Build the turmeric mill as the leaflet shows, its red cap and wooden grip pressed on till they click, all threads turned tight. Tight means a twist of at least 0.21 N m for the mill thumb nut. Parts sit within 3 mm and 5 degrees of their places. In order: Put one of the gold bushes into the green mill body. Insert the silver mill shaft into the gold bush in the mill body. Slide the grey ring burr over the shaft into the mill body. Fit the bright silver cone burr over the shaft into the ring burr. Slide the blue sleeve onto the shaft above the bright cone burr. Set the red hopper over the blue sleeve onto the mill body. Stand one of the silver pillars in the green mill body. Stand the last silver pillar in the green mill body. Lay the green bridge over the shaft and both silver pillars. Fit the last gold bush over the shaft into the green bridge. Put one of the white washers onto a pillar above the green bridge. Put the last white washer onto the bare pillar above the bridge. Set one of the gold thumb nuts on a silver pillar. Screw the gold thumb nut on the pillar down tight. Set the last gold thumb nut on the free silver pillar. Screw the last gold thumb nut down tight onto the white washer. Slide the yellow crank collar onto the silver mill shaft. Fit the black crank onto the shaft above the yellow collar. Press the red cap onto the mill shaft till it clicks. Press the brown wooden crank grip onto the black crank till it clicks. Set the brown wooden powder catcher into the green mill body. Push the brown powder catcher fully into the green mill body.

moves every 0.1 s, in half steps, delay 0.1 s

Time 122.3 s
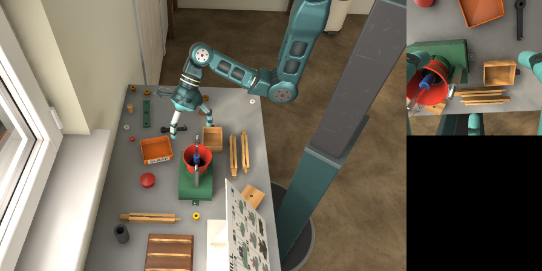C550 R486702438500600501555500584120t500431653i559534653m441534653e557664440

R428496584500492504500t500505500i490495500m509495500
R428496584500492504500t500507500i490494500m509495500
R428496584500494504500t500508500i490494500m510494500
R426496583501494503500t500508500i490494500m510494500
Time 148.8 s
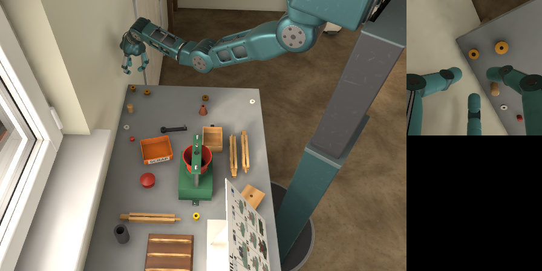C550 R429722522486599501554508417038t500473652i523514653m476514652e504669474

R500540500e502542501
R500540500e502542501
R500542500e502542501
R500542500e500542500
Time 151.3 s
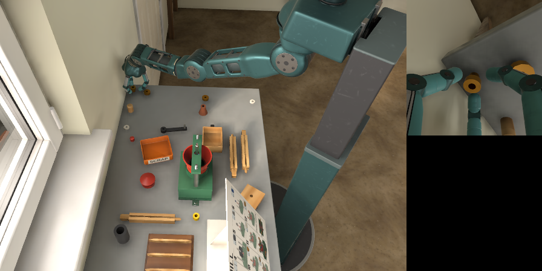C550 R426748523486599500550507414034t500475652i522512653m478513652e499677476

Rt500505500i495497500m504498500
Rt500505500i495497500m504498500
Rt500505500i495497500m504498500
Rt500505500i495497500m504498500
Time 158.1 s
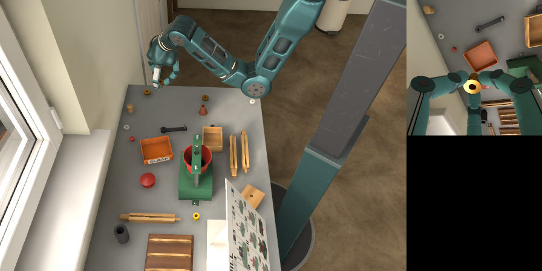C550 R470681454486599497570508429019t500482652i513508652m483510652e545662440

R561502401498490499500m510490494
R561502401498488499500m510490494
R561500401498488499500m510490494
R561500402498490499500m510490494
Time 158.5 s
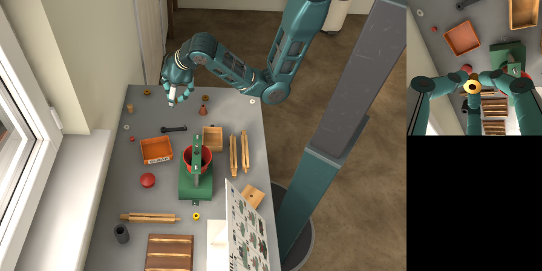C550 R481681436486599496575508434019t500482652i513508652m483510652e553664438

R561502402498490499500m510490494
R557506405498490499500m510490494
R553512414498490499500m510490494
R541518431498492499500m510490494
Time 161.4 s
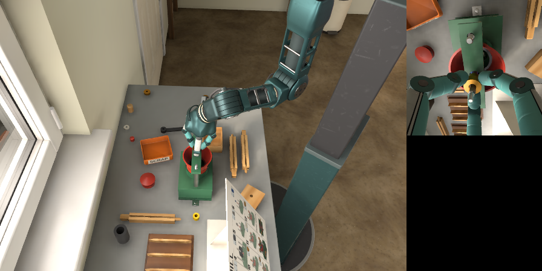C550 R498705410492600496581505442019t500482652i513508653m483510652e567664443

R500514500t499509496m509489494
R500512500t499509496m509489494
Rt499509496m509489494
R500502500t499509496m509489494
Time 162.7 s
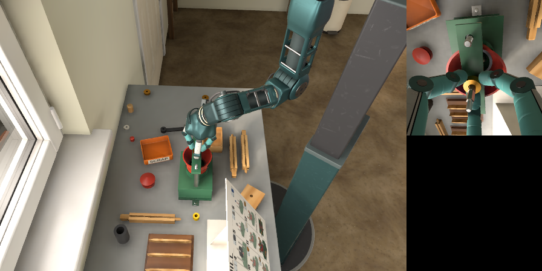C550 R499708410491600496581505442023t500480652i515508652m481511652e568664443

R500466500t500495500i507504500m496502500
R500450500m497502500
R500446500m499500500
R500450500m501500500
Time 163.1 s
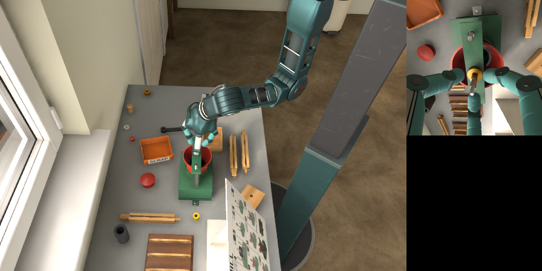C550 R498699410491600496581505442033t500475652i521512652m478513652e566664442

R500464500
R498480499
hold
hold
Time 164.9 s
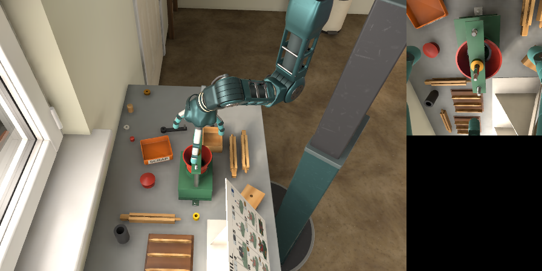C550 R497694411492600496581505441139t500424653i569540653m432539653e564664440

R438506548500510500500t500508500i491495500m510494500
R427506559500512500500t500505500i491495499m510494500
R421506565500514500500t500504500i491495500m510494500
R418506568502516501500t500505500i491495500m510494500
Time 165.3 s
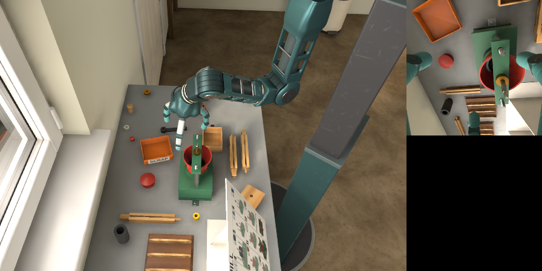C550 R483696422492600496576504435114t500433653i556533653m445532653e557664437

R416506567502516501500t500507500i490494500m510494500
R416506567502514501500t500508500i490494500m510494500
R418506568502514501500t500508500i490494500m510494500
R418506568502516501500t500508500i490494499m510494496
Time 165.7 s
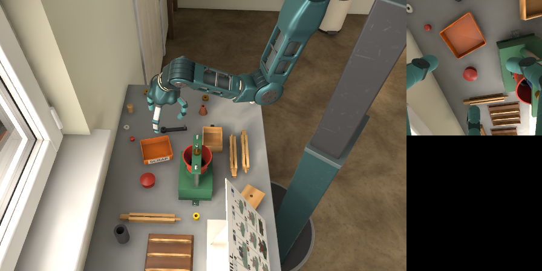C550 R466697437492600498568504427090t500442653i545526653m457525653e544662436

R416506567502516501500t500508500i490494494m510494491
R416506567502514501500t500508500i490494489m510494487
R418506568500514500500t500510499i489494486m510494488
R418506568500514500500t500512493i490494490m509495493
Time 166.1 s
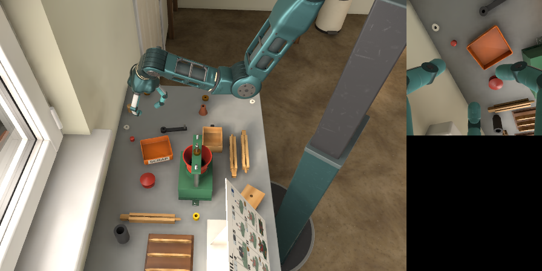C550 R449699451493600499560503420061t500452653i531518642m471517640e528657438

R419506566502516501500t500512488i492496494m503498496
R421506562502514501500t500512486i498499498m503499499
R427504557502512501500t500511490i498499499m502499499
R441504547502510501500t500508497m501500500
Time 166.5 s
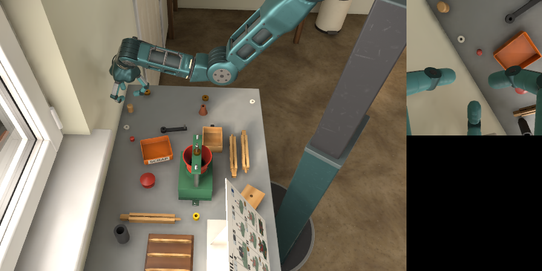C550 R434700462493600499553503415043t500467639i524514637m475514636e515650442

R457502535501508503500t500497505i495497499m503498499
R475502521501506503500t500494503i499499500m501499500
R486500511t500500497
R496500505t500504495
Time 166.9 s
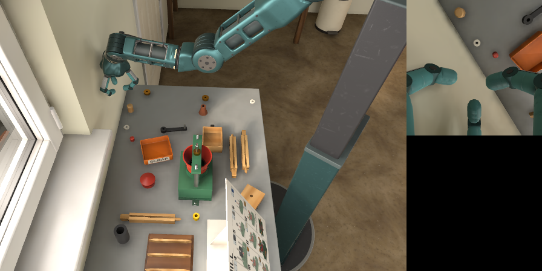C550 R426701469493600500549504413039t500467639i522513636m477513636e504641446

R497500501
Rt500504499
R500500500t500503500
hold
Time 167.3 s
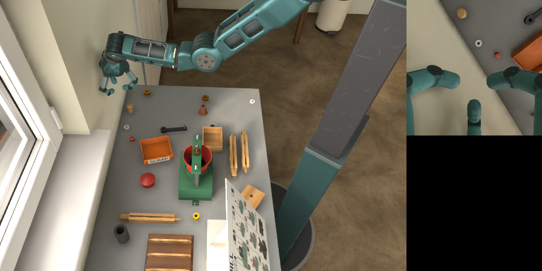C550 R425700469492600501549504413036t500473636i522513636m477513636e504641446

R502502501
R500508500e500508500
R500520500e498520499
R500534500e498534499
R500544500e500542500
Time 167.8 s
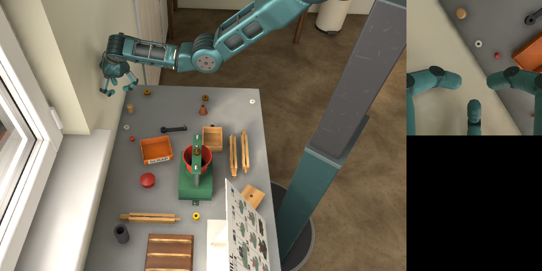C550 R426703469492600501548504413036t500474636i522513636m477513636e504644446

R500554500e498544499
R500552500e498542499
R500546500e498542499
R500542500e500542500
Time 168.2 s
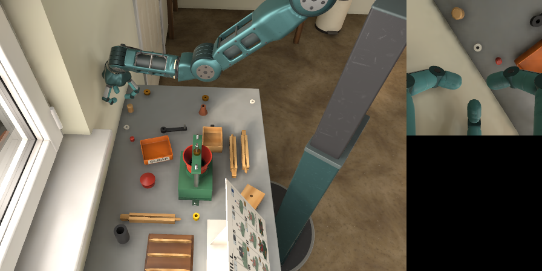C550 R426714469492600501548504413036t500474636i522513636m477513636e504653446

R500540500e500542500
R500538500e500542500
R500540500e500542500
R500540500e500542500
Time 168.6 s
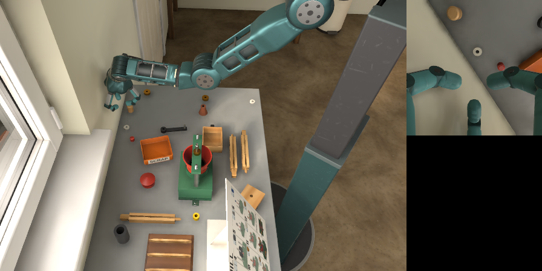C550 R425722469492600501548504413036t500474636i522513636m477513636e504662446

R500542500e500542500
R500542500e500542500
R500542500e500542500
R500542500e500542500
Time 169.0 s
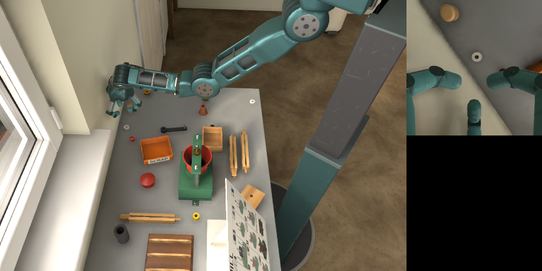C550 R425731469492600501549504413036t500474636i522513636m477513636e504670446

R500542500e500542500
R500540500e500542500
R500540500e500542500
R500536500e500542500
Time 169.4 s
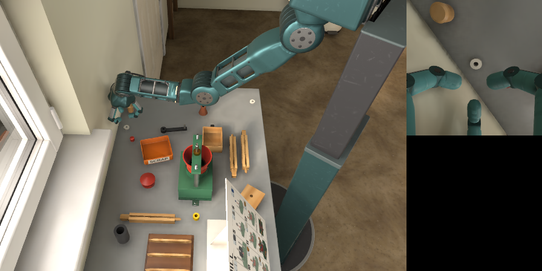C550 R425740469492600501549504413036t500474636i522513636m477513636e504679446

R500528500e500542500
R500514500
hold
hold
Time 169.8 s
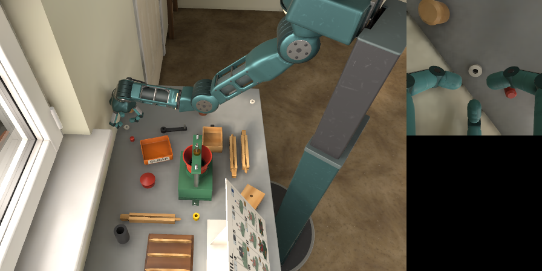C550 R425744469492600501549504413036t500474636i522513636m477513636e504684446

hold
hold
R505522503
R509542504
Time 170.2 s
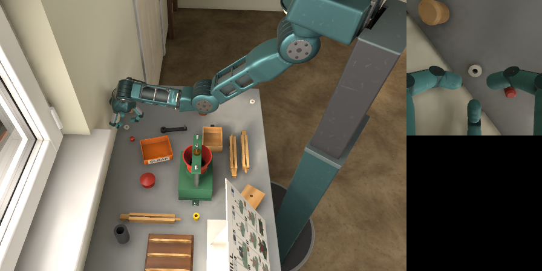C550 R425744469492600501549504413036t500474636i522513636m477513636e504684446

R508548502
R500536500
R498526499
R497518501
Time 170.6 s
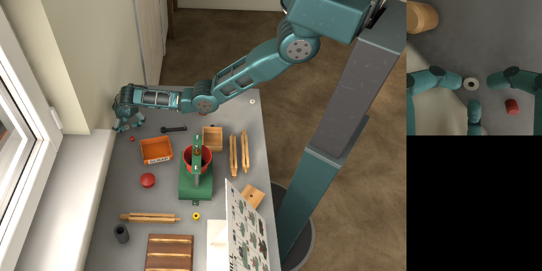C550 R426753470492600501549504413036t500474636i522513636m477513636e504684446

R498510499
R500504500
hold
hold
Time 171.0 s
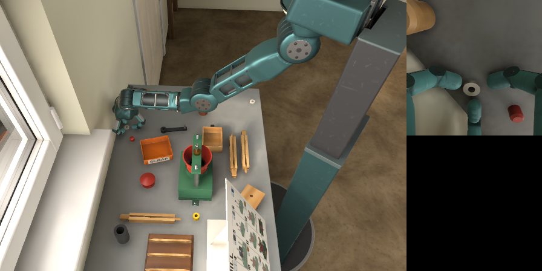C550 R426755470492600501549504413036t500474636i522513636m477513636e503683446

hold
Rt500502500i498499500m502499500
Rt500504500i496498500m504498500
Rt500504500m504498500
Rt500504500i496498501m504498500
Rt500503500i496498500m504498500
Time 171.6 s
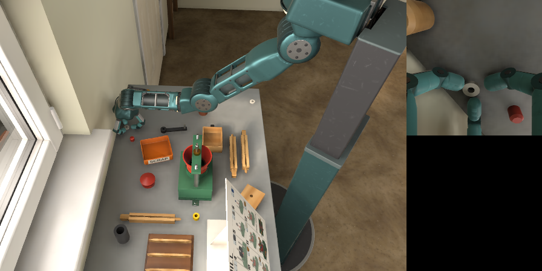C550 R426755470492600501549504413027t500478636i518511636m481511636e503684446

Rt500503500i496498500m504498500
Rt500504500i496498500m504498500
Rt500504500i496498500m504498500
Rt500499500i496498501m499500500
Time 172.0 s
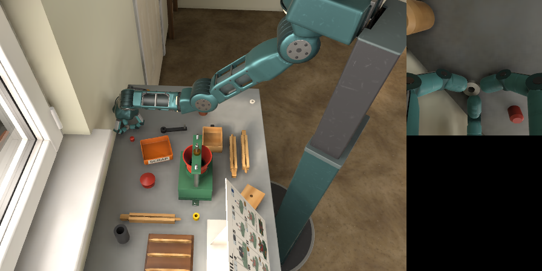C550 R426755470492600501549504413018t500482637i514508636m485509637e503684446

Ri496498501
Ri496498500
Ri495497500
Ri495497500
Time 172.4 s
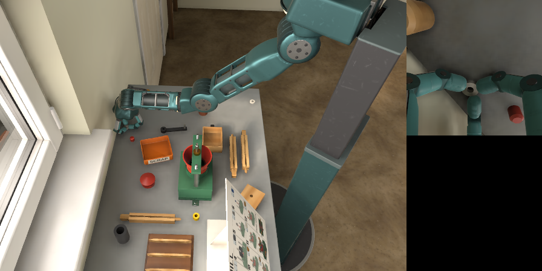C550 R426755470492600501549504413017t500480637i509505637m484509636e503684446

Rt500502499i499500499m502499499
Rt500504498i498499497m504497497
hold
R500498500t500503499i499500499m503498498
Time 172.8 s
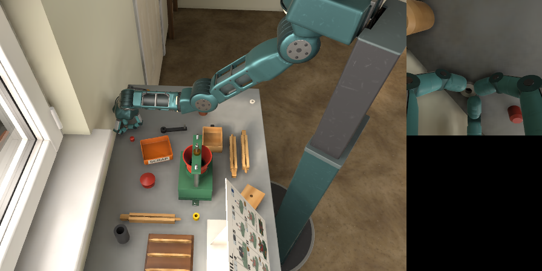C550 R426755470492600501549504413015t500480636i508504635m483510637e503684446

R502488501m504498498
R502478501
R502470501i498499499
R500466500
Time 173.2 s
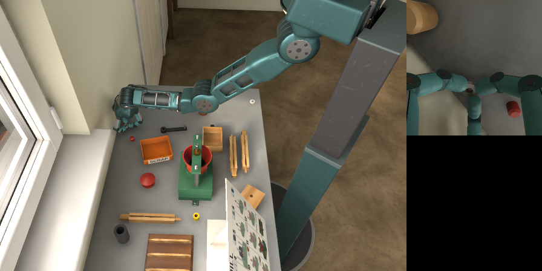C550 R427751470492600501549504413015t500481637i509505636m483510637e505685446

R498464499
R498468499
R498480499
hold
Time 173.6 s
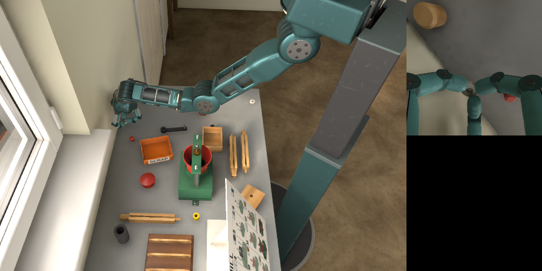C550 R426745470492600501549504413015t500481637i509505636m483510637e505685446

hold
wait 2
R500494500i498499499m505499498
R500482500m505499498e500484500
R500470500m505499498e500466500
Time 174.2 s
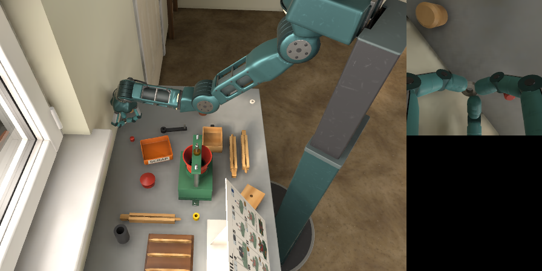C550 R426744470492600501548504413015t500481637i509505636m484509637e505684446

R500458500m505499497e497454501
R502450501m505499497e500454500
R500440500m505499497e500454500
R500446500m504499497e500454500
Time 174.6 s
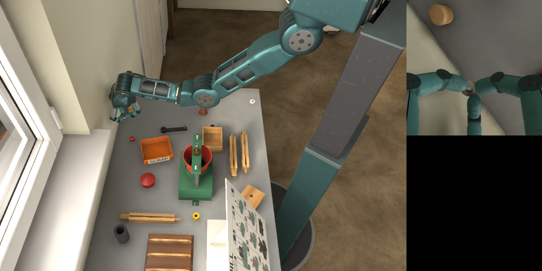C550 R426735470492600501548504413015t500481637i509505636m484509636e505675446

R500454500m504499497e498454499
R500458500t500502498i497499498m504499498e500454500
R500456500i497499498m504499498e500454500
R500454500i497499498m504500498e500454500
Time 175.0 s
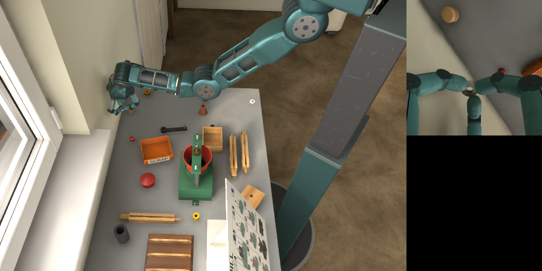C550 R426726470492600501549504413015t500481637i509505636m484509636e505668446

R502452501i497499498m504500498e500454500
R502454501i497499498m504500498e500454500
R500454500i497499498m504500498e500454500
R500454500i497499498m504500498e498454499
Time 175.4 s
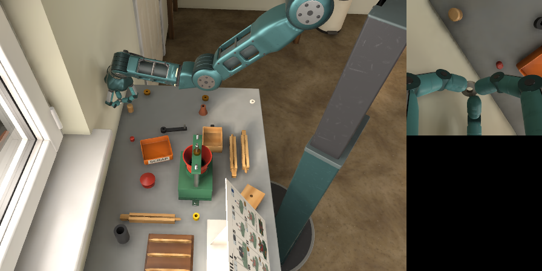C550 R426715470492600501549504413015t500481636i509505636m484509636e505656446

R500454500i497499498m504500498e498454499
R500456500i497499498m504500498e500454500
R500458500i497499498m504500498e500454500
R500462500i497499498m504500499e498454499
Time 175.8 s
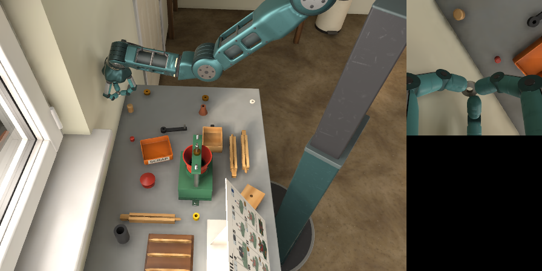C550 R426706470492600501549504413015t500481636i509505636m484509636e505646446

R500472500i497499498m504500499e497460501
R500486500i497499498m504499499
Ri497499498m504499498
Ri497499498m504499498
